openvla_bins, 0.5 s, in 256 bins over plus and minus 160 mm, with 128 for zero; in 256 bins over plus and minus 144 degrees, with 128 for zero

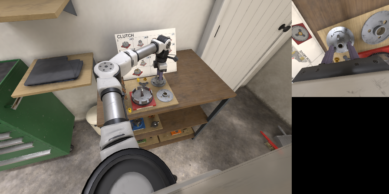R 92 -144 785, 0 64 77, 16 76 -63, 42. Camera 582, 0 -64 -77

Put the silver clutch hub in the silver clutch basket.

128 138 141 128 128 128 98
